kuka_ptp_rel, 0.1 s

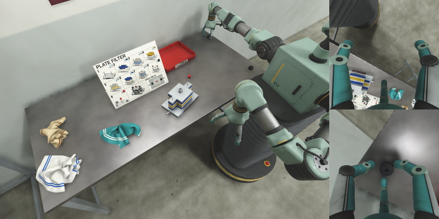R joints -6 88 -141 15 30 94 29, -20 -861 20, 0 -1 -100, 94 34 -1, 50, tips 0 -33 146, 28 17 147, -29 16 147. L joints 95 21 -73 104 -132 137 111, 443 55 210, 0 0 -100, 22 98 0, 142, tips 0 82 147, 71 -41 147, -71 -41 147. Torso joints 351. Base. Camera 836 307 913, -18 -54 -82, -92 38 -5

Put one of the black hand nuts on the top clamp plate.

R: PTP_REL {A1 1.91, A2 1.64, A3 3.85, A4 2.00, A5 -5.32, A6 -1.53, A7 0.89}
R: GRIP(49.5)
L: PTP_REL {A1 0.58, A2 -0.07, A3 0.09, A4 -0.29, A5 0.32, A6 0.31, A7 -0.26}
SET_torso({t1 -4.6})
